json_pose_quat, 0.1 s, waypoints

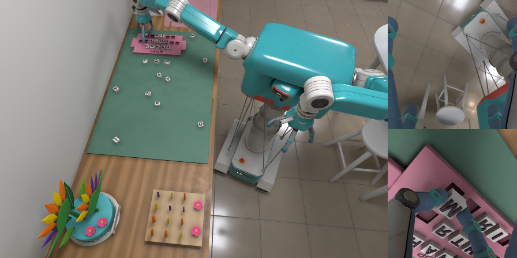R -67 -848 51, 0 1 -100, -35 94 1, 18, tips 0 -16 123, 90 0 113, 0 15 123, -92 0 112. L 417 34 271, 0 0 -100, 0 -100 0, 126, tips 0 73 123, 73 0 123, 0 -73 123, -73 0 123. Base. Camera 931 -110 983, -47 -19 -86, -41 91 2
{"right": {"position": [-0.067, -0.848, 0.051], "rotation": [0.000, -0.179, 0.984, 0.005], "gripper": 0.018, "thumb": [0.000, -0.016, 0.123], "index": [0.090, 0.000, 0.113], "middle": [0.000, 0.015, 0.123], "ring": [-0.092, 0.000, 0.112]}, "left": {"position": [0.417, 0.034, 0.271], "rotation": [0.000, -1.000, 0.000, 0.001], "gripper": 0.126, "thumb": [0.000, 0.073, 0.123], "index": [0.073, 0.000, 0.123], "middle": [0.000, -0.073, 0.123], "ring": [-0.073, 0.000, 0.123]}, "base": [0.000, 0.000, 0.000]}

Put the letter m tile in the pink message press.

{"right": {"position": [-0.066, -0.847, 0.051], "rotation": [0.000, -0.174, 0.985, 0.004], "gripper": 0.003, "thumb": [0.000, -0.014, 0.122], "middle": [0.000, 0.011, 0.122], "ring": [-0.092, 0.000, 0.113]}, "base": [0.000, 0.000, -0.001]}
